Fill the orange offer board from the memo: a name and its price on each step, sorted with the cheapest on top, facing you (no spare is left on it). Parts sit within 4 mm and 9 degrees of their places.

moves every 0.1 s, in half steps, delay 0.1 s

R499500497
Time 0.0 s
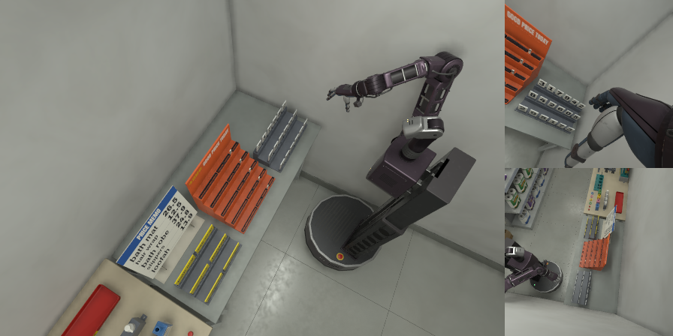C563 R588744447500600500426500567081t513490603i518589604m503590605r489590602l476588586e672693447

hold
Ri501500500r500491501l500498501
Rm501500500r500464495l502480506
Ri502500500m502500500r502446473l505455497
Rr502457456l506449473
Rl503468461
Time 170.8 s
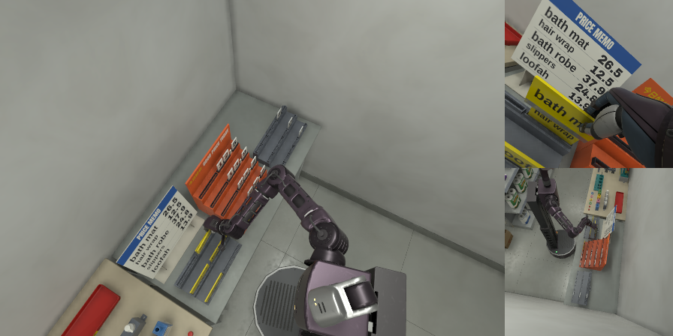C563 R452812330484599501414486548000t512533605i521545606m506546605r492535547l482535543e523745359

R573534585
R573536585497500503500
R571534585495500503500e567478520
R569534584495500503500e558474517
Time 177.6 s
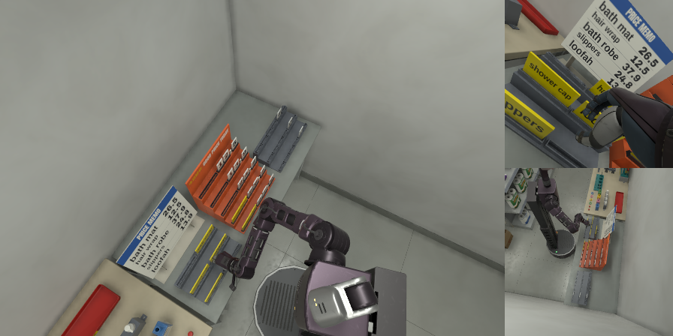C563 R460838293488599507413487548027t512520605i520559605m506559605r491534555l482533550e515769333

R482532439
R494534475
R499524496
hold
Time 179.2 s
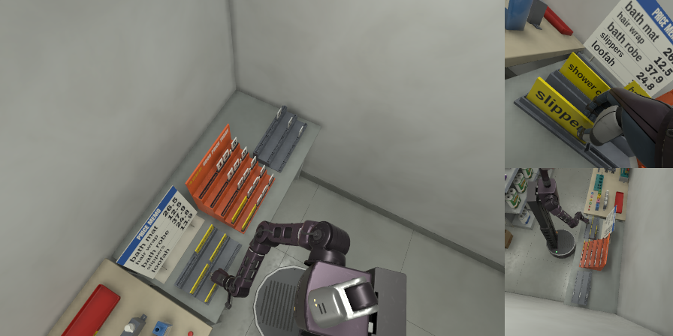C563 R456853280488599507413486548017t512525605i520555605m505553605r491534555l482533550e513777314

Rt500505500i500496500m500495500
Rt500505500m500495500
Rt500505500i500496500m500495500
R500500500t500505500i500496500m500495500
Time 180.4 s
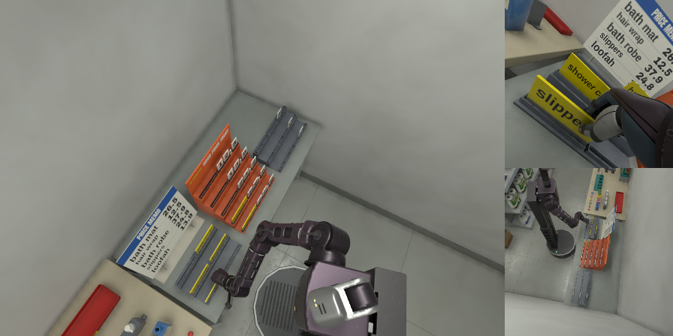C563 R456849280488599507413486548002t513532604i520546605m506546604r491534554l482533549e512775317

R500454500r500500498l501500498
R501456492500498500500i498494498r500500498l501500498e514504515
R501454498r500500498e561536506
R510446533e595546519
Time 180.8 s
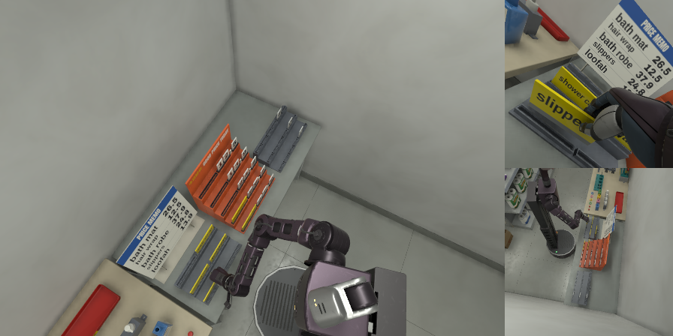C563 R456841279488599507413486548001t513533604i520547605m505546605r491534552l482533547e512774320

R520440574t501510497r500500498l500500498e601532538
R523446596499502504500e585506560
R524458605
R525468607497500503500t501510496r500501498l500501499
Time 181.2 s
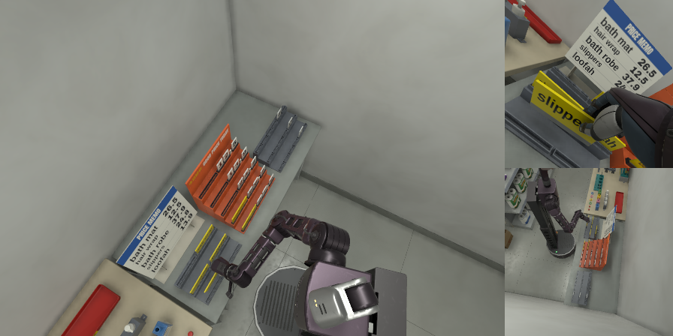C563 R459828294487599505413486548001t512533604i519547605m505546605r492534550l482533545e533779332

R526474606495500503500
R528476606495500503500e552444585
R528476606497500503500e549436580
R528476606497500503500r500501499l500501499e549432573
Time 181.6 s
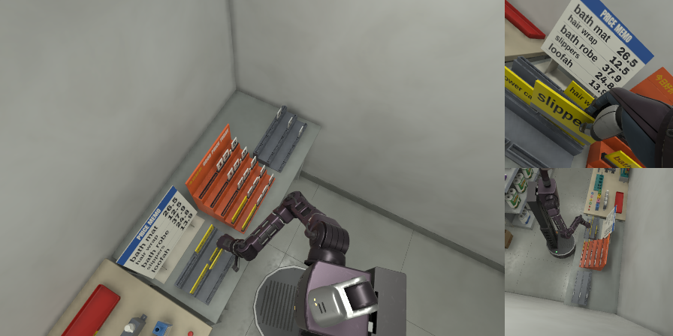C563 R464824314486599502413487548001t512533604i519547605m505546605r492535548l482534544e541771345

R526476606495500503500e550428565
R526476606495500503500e548426558
R527476608497500503500e544422551
R527476608497502503500
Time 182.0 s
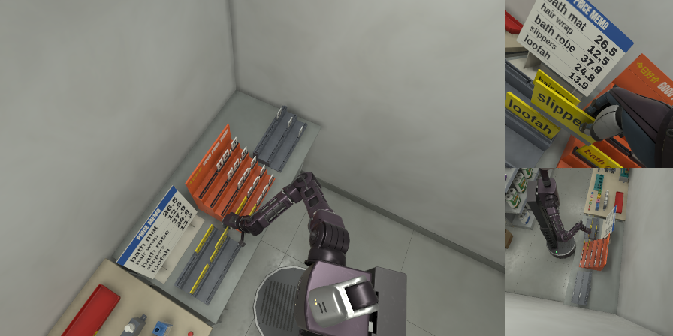C563 R469819336484599499414486548001t512533604i519546605m505546605r492536548l482535543e551757359

R525478607495502503500
R524480607
R517486607497500501500
R501504597
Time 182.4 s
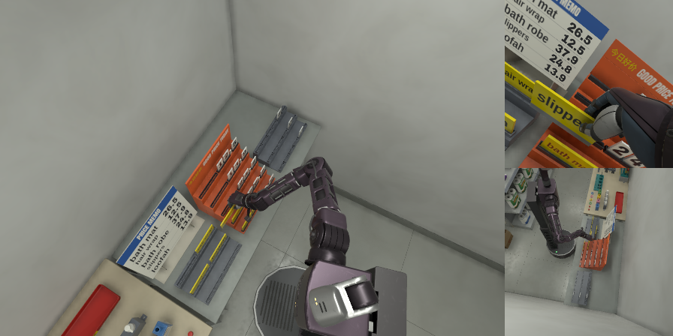C563 R475815358482598496414486549001t512533604i519546605m505546605r492536548l482535543e559742366

R485522583
R479534552
R482534523
R491522503
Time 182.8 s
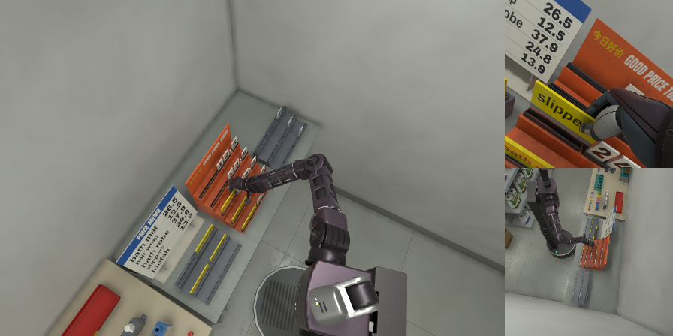C563 R473818376482598495414486549001t512533604i519546605m505546605r492536548l482535543e557741367

R497508497t500510497r500501499
hold
hold
R501500498496498501500
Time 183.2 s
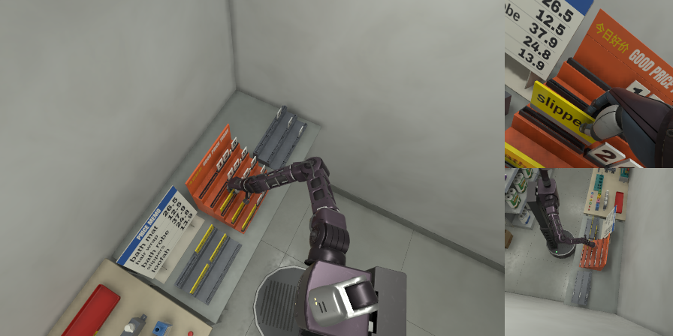C563 R472821376482598496414486549001t512533604i519546605m505546605r492537547l482535543e556743366

R503500499488496504500
R504500501484494505500
R506500502481494506500
R504502501484496505500
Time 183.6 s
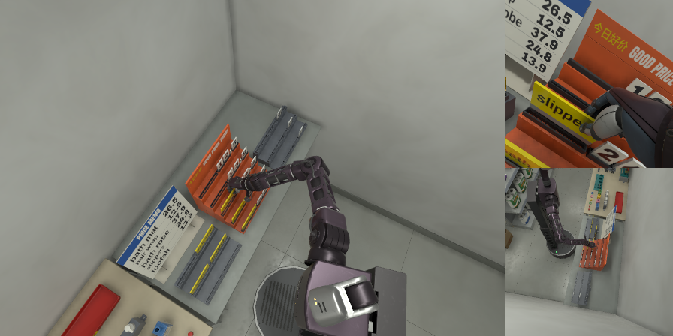C563 R472821377480597487413488548001t512533604i519546605m505546605r492537547l482535543e555741367

R502506501
R501510498
R501512496
R499510496
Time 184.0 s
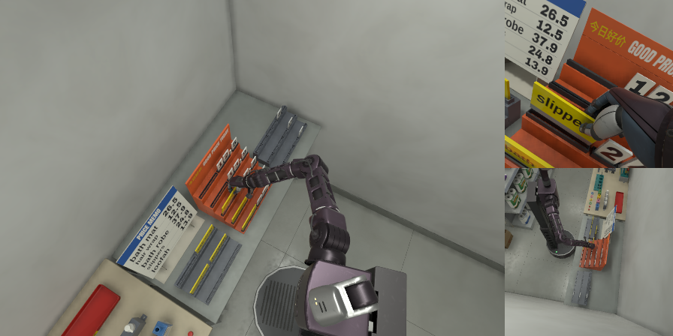C563 R473823377478596481413489547001t512533604i519546605m505546605r492537547l482535543e554741367

R501510498
R502510501
R504510501
R502510501
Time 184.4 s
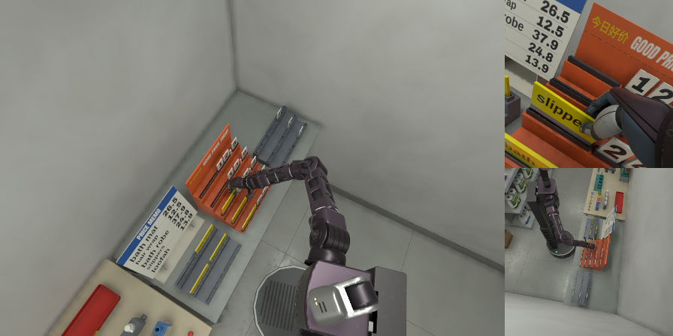C563 R473825377478596481413489547001t512533604i519546605m505546605r492537547l482535543e553743366

R501508498503500499500
R499508496508500496500
R499508491510500495500
R495506490510500495500
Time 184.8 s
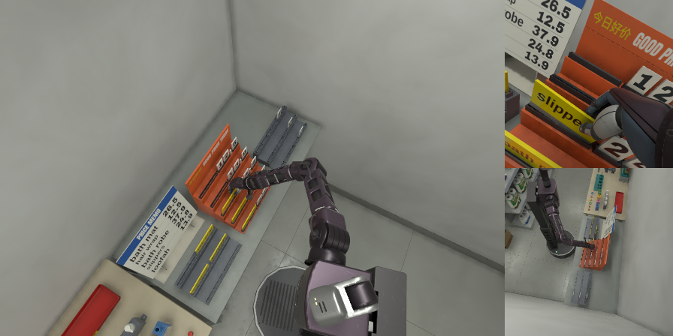C563 R473827377480597484412489547001t512533604i519546605m505546605r492537547l482535543e553746365

hold
R499498496503500499500
hold
R501498498
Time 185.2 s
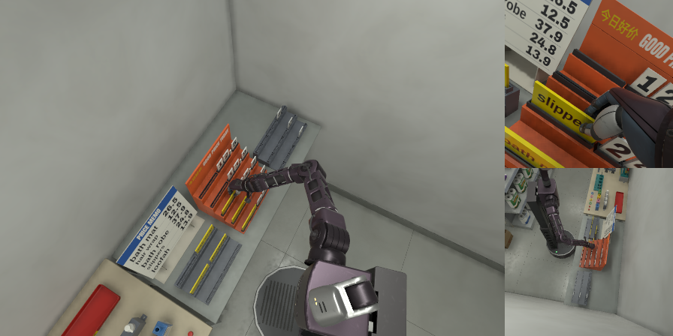C563 R472828376482598487412489547001t512533604i519546605m505546605r492537547l482535543e553746365

Rt500509497
Rt500504498i500498499m500498499
Rt500499500i500501500m500501500
R501496498t500498500i500503500m500503500
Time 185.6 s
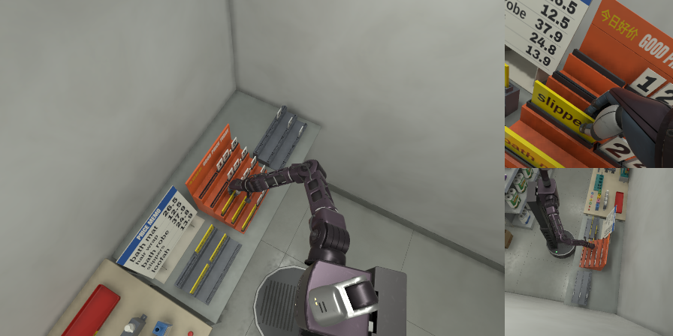C563 R472828376482597487412489547001t512532604i519546605m505546605r492537547l482535543e553746365

R501494498t500496500i500505500m500505500
R501482498t500488500i500511500m500511500r500500501l500500501
R499464496t501490500r500498505l500500503
R496452482r500499503l500499503
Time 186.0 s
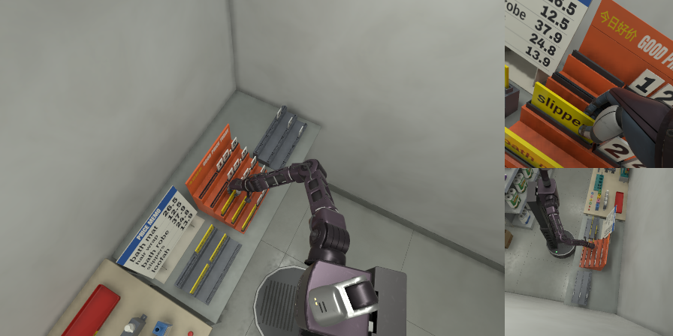C563 R472826376482597487412489547017t512524605i519555605m505554605r492536548l482535543e554744366

R490450459r500498505l501498505
R485468430505500497500i501500500r500500503e504496501
R479490405509502497500l500500502e491524491
R473504392511502497500r500500502l500500501
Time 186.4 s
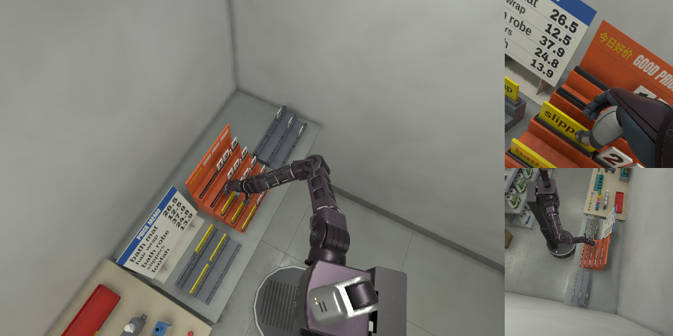C563 R471818369482598489412489547026t513520604i519559605m505558605r492534553l482533548e556741367

R471506389512502496500l500500501
R473506392512502496500
R473510390512502496500r500499501
R473516390512504496500
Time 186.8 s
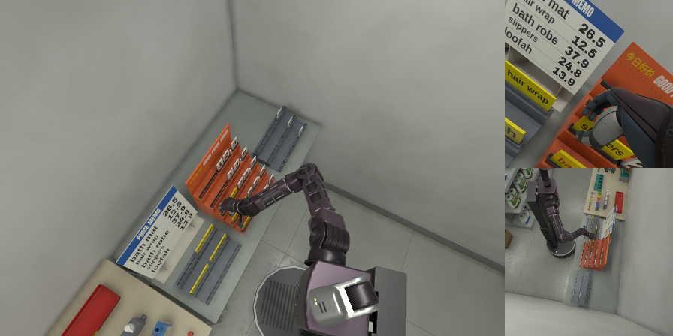C563 R465819347485599497413488547026t513520604i520558605m505558605r492534555l482533549e550752362

R475522393512504496500e449566445
R479540411509502497500
R484562440507500498500
R492568466
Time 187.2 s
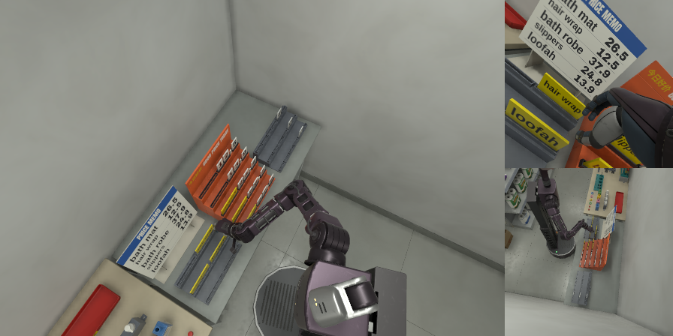C563 R460824327487599506413486548026t513520604i520558605m505558605r492534555l482533549e541766350

R498556487
R503534497
hold
hold
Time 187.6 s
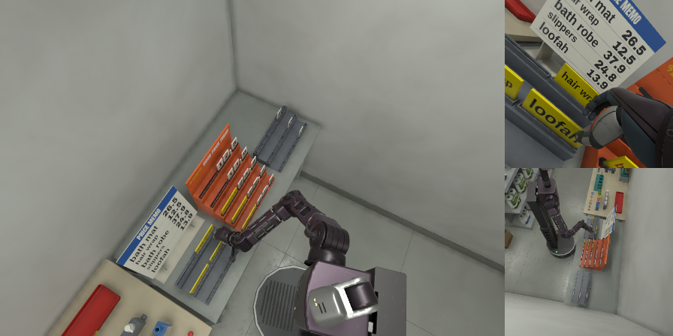C563 R459835323488599507413486548026t513520604i520558605m505558605r492534555l482533549e539772344

hold
hold
hold
hold
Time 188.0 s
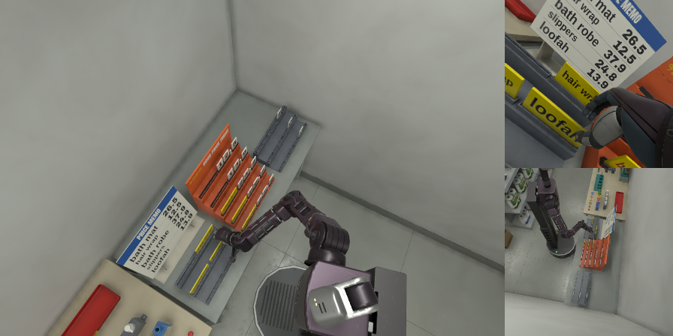C563 R459836323488599507413486548026t513520604i520558605m505558605r492534555l482533549e539772344

hold
R499516497t500505500i500495500m501496500
R499532497500502500500
R499542497t500505500i500495500
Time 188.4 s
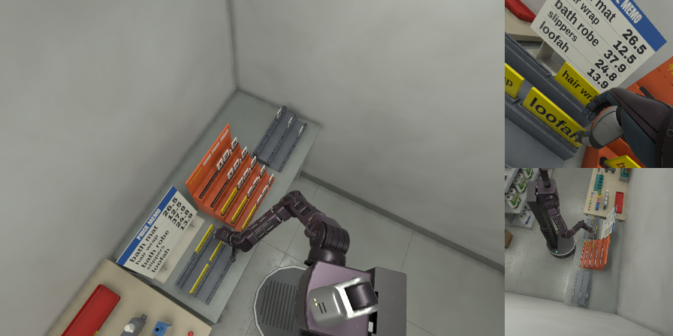C563 R459837323488599507413486548024t513521604i520557605m505558605r492534555l482533549e539772343

R499540497t500504500i500495500m500496500e492510485
R501526498t500504500i500495500m500496501
R500510500t500504500i500495500m500496500
Rt500504500i500495500m500495500
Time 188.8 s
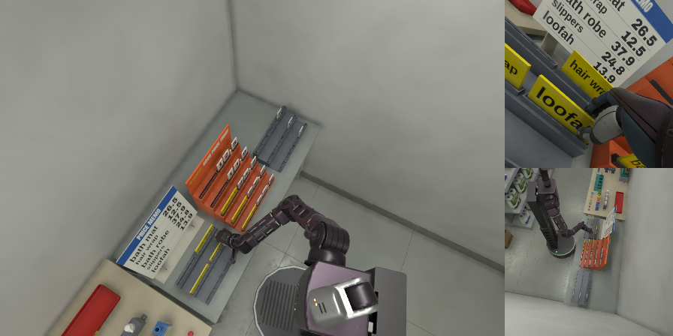C563 R459844323488599507414486548012t513527604i520550605m506552605r492534555l482533549e538775340

Rt500504500i500495500m500495500
Rt500504500i500494500m500495500
Ri499497500m500495500
Rt500502500i499497499m500498500
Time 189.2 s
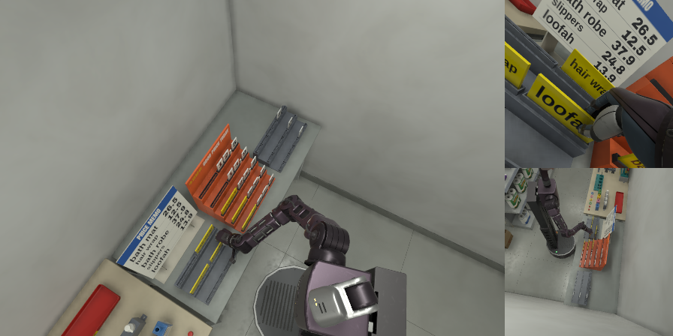C563 R459845323488599507414486548003t513531605i521546606m506547605r492534555l482533549e538775340

Rt500507498i498495498m499498499
Rt501513495i499496498m499498498r500500498l500500498
R501498498t502516494i499496498m499496497
R501478498i499496498r500500497l501500498
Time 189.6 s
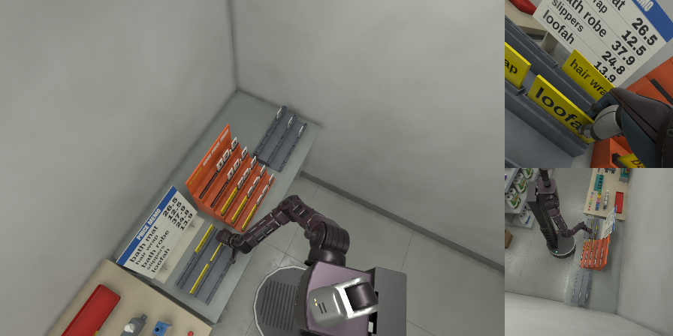C563 R459845323488599507414486548001t512530605i520543606m505544605r492534555l482533549e538775340

R501452498t502514495l501501498
R498420499i499495498m500497499r500500498
R499400504
R503394522497500501500i499496498r500500498l500500498e510450554
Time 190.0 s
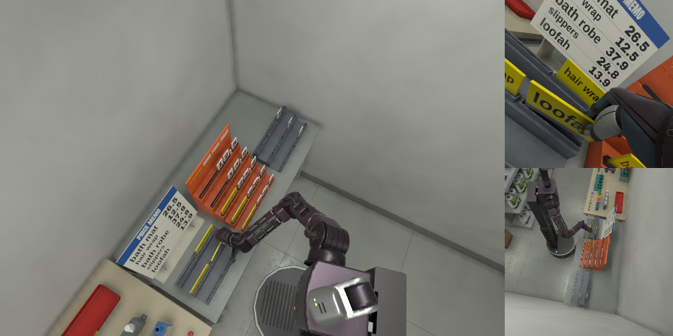C563 R459836323488599507414486549000t512531605i520543606m505545604r492534552l483534546e539772343

R508402547495500503500e517438563
R510418571495500503500
R513434589495500503500i499497498r500500498l500500498
R513444601492500504500
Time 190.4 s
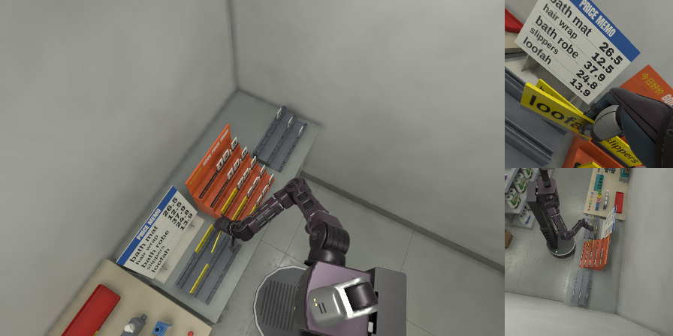C563 R460816331486599504414486549000t512530605i520542605m505545605r492534550l482534545e542761355

R513454606492500504500
R515462608494500504500
R514468610494500504500i499497498r499501499l500501500
R512472609494500504500
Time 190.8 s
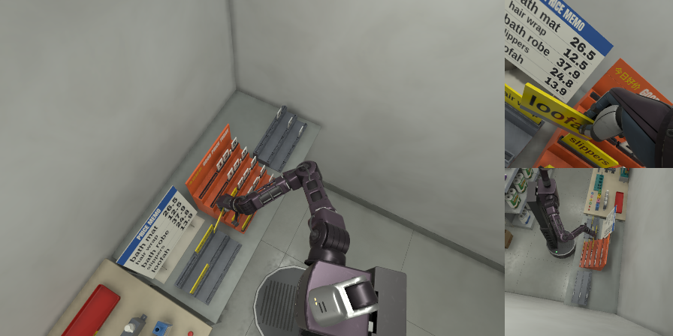C563 R463806353484599500414486550000t512531605i520542605m505545605r492533548l482534543e551746365

R507478612495500503500
R492496601
R478516585497500501500
R477532551i499497498r500501499
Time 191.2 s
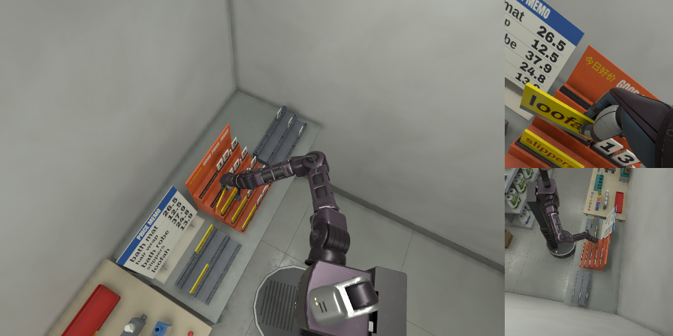C563 R464802376482598496414486550000t512531605i520542605m505545605r491534548l482535543e554737368

R482536523e471520492
R491524503
hold
hold
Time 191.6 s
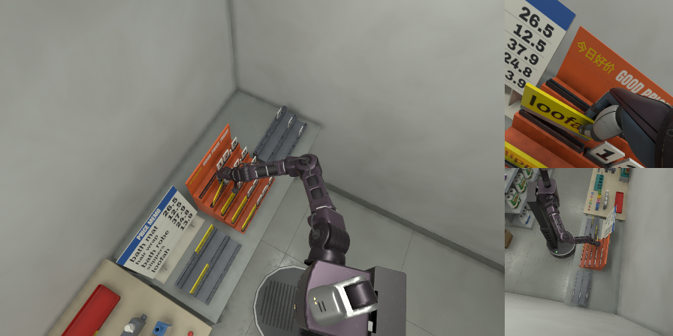C563 R460809383482598495414487550001t512531605i520542605m505545605r491535547l482535543e549740367

hold
hold
R499500497499504497500
R499500497494512492500
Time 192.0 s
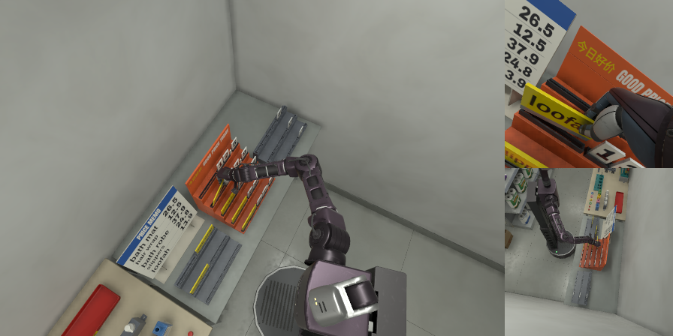C563 R460809383482598495415487551001t512531605i520542605m505545605r491535547l482535543e549741367

R496500499492518487500
R496500499490520484500t504514495i500498499m500496498r500501500
R496504499492516487500
R499506497
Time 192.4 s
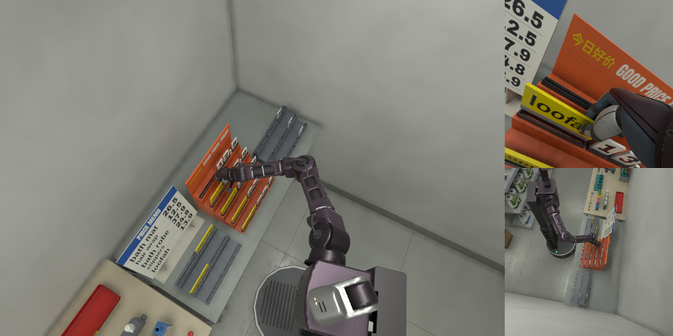C563 R459810383491599490421498561000t512531605i520542606m505545605r492536547l482535543e545741366

R501508498
R503510499
R501512498
R501510498
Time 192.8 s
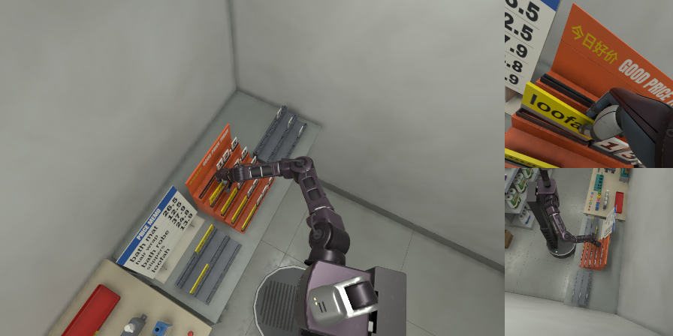C563 R460811384491599490422499562000t512531605i520542606m505545605r492536547l482535543e544742366

R501510498
R504508501
R503508503
R502508501503502499500
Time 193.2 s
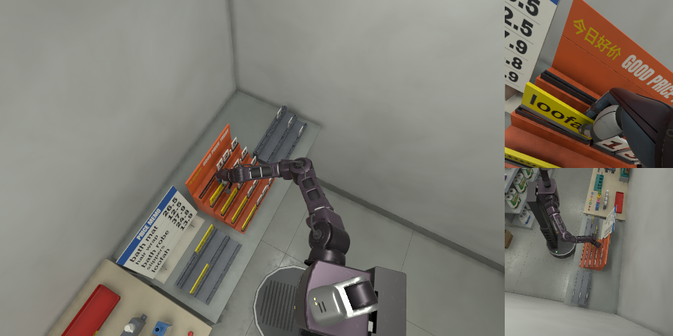C563 R460814384491599490421499562001t512531605i520543606m505545605r492536547l482535543e544744365

R499508496506502496500
R497508491510500495500
R496506488510500495500
R499502491508500496500
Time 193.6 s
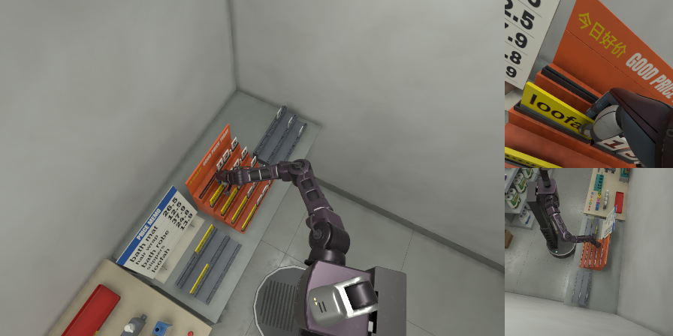C563 R459816383494600495422498562001t512531605i520543606m505545605r492536547l482535543e543745364

hold
R501498498
hold
Rt504513496i500501500
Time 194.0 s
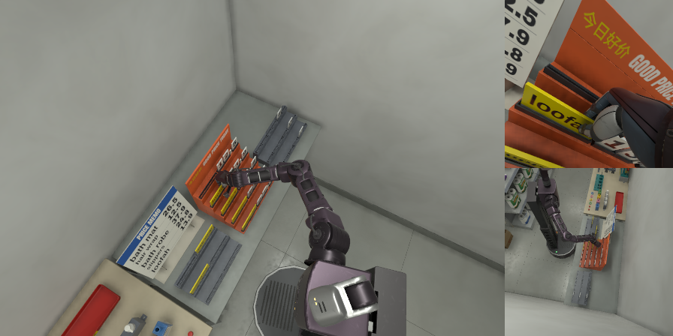C563 R459816383495600497422498562001t512531605i520543606m505545605r492536547l482535543e542746364

Rt502506498i500499500m500498499
Rt500499500i500501500m500501500
R501496498t500497500i500502501m500502500
R501494498t500496500i500506501m500504500
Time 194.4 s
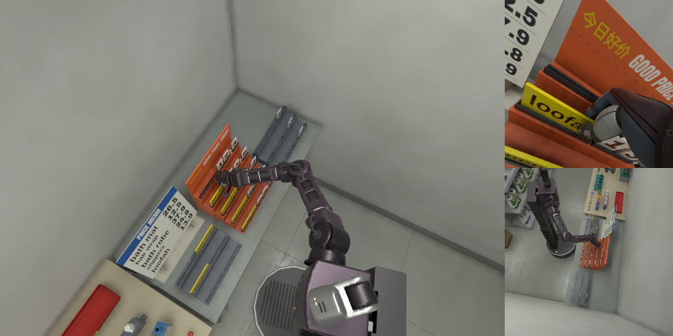C563 R459816383495600497422498562003t512529605i520543606m505546605r492536547l482535543e542746364

R501480496t500488499i500517499m500512500r500499502l500500501
R501460496t500490499i500517499r500499503l500498504
R496450480t500495500i499508498r500497504l500499503
R488450454i500504499r500499505l500498504
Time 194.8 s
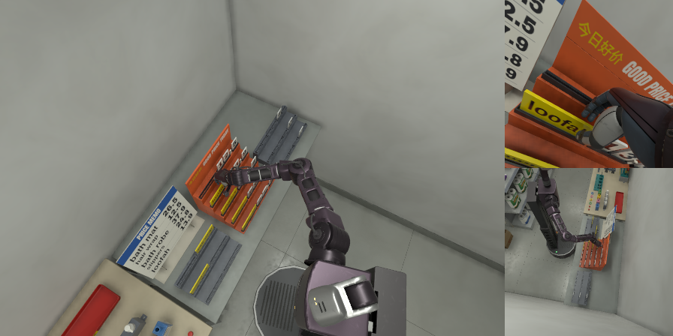C563 R459809382495600497422498562026t512519604i520558605m505558605r492534550l482534546e543743366

R478464425502496501500l501499503
R471482404505492504500r500501503
R470496389507490504500r500500502e473524485
R469500384507490504500l500500501
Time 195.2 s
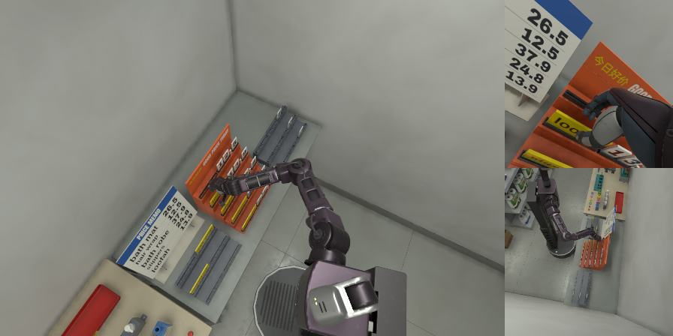C563 R455805367493600499420495560026t512520605i520559605m505558605r492534554l482533549e542744365

R468502386507490504500r500500501l500500501
R468506388507490504500
R469518391507490504500
R470534393507490504500
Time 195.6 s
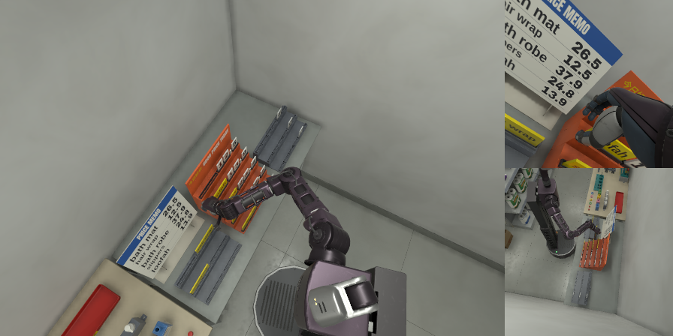C563 R448806344490599504416490553026t512520605i520559605m505558605r492534555l482533550e534751359

R479560423505492504500e468544456
R490582459503494503500e483538463
R499582485502496501500
R501564496
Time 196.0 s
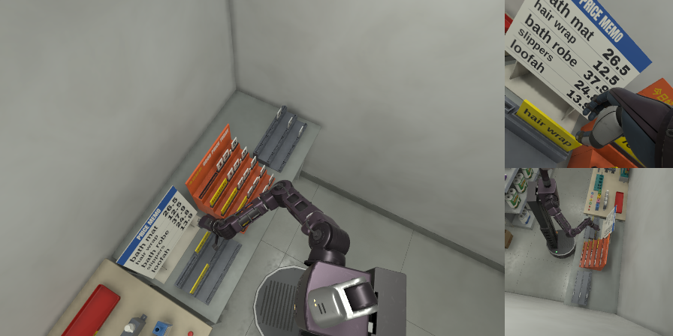C563 R444819331488599507414486549026t512520605i520559605m505558605r492534555l482533550e528761350

R501536498
hold
hold
hold
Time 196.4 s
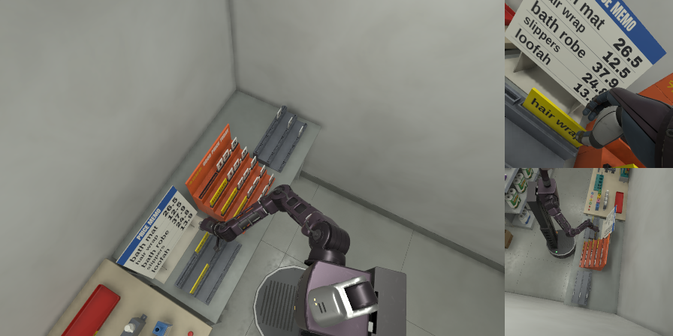C563 R444826331488599507413486548026t512520605i520559605m505558605r492534555l482533550e527765347

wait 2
R500516500t500506499i500496500m500496500
R500532500502500501500t500506499
R501542498t500505500i500496500m500496500
R501540498t500503500i500496500m500496500
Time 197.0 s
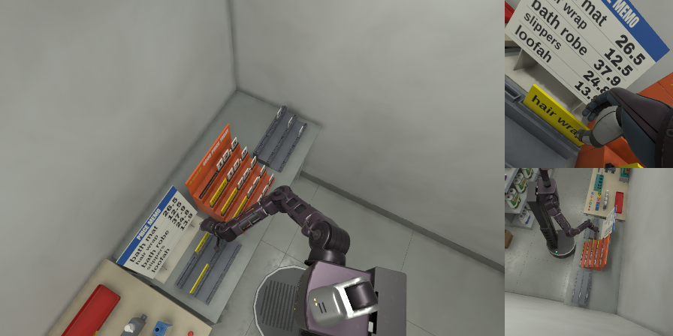C563 R444830331488599507413486548018t512525604i520556605m505555605r492534555l482533550e527767344

R501526498t500503500i500496500m500496500
Rt500504500i500496500m500496500
R501500498i500496500m500495500
Rt500503500i500496500m500495500
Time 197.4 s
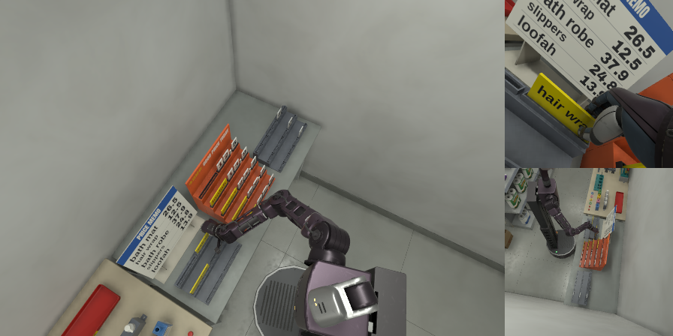C563 R444835331488599507413486548010t512528604i520551605m505550605r492534555l482533550e527768343

Rt500504500i500496500m500495500
Rt500504500i500495500m500495500
Rt500502500i500495500m500499500
R501500498t500499500i500495500
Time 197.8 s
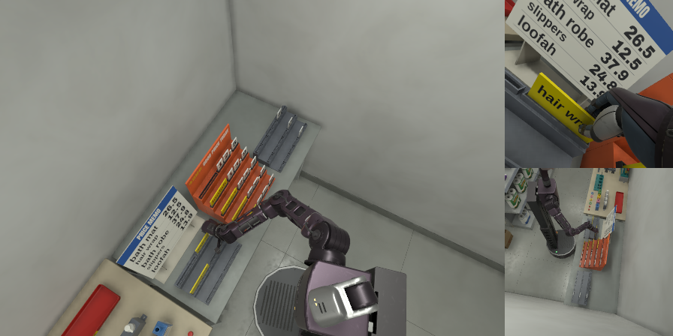C563 R444835331488599507413486548003t512531605i520547605m505546606r492534555l482533550e527768343

Rt501505498i499499499m500497498
R501498498t501511497i498498498m499495498r500500498l500500498
R501478498t502515495i498496497m499494497l501500498
R501452498t501513496r500500497
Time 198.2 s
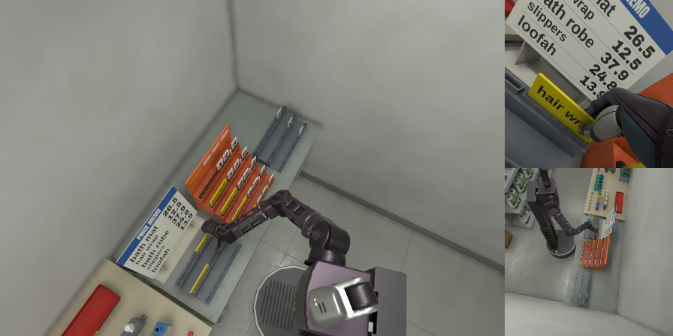C563 R444835331488599507413486548002t512531604i520545605m505545605r492534555l482533550e527768343

R501422498m500493497l501500498e503468535
R501400498r500500498e501458540
R503388505497500501500m500494497r500500498l500500498e504452544
R504388512497500503500e511452544
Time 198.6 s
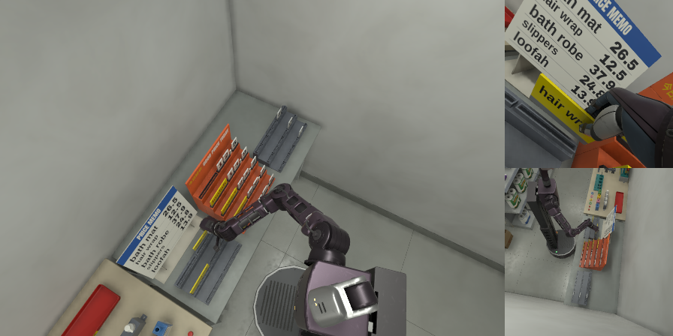C563 R444818331487599507414486548001t512532604i520546605m506545605r492534552l483533547e528760351

R508394532495500503500r500500498l500500498e518446546
R512406552495500503500e528442549
R516426579495500503500r500500498l500501498
R521448595494500504500
